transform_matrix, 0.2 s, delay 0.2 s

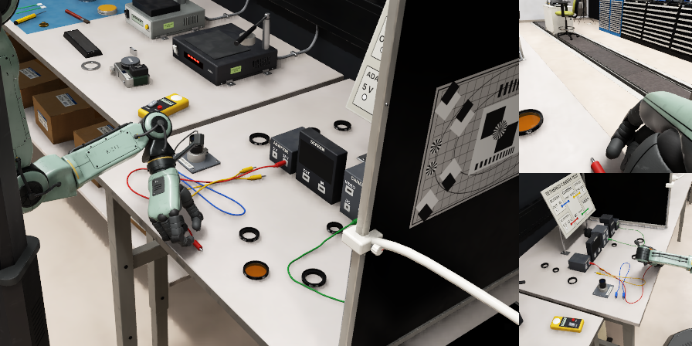R 238 -345 22, -4 -53 -85, -100 9 -1, 15, tips 22 32 128, 23 81 131, 8 52 89, -13 49 80. Base. Camera -1091 -648 1098, 83 10 -55, 15 -99 5
matrix: -0.078 -0.996 -0.040 0.238 -0.846 0.087 -0.526 -0.345 0.528 -0.007 -0.849 0.022; gripper: 0.015; thumb: 0.022 0.032 0.128; index: 0.023 0.081 0.131; middle: 0.008 0.052 0.089; ring: -0.013 0.049 0.080
base: 0.000 0.000 0.000

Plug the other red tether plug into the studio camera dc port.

matrix: -0.105 -0.993 -0.061 0.232 -0.861 0.122 -0.494 -0.352 0.498 0.000 -0.867 0.000; gripper: 0.016; ring: -0.014 0.049 0.079
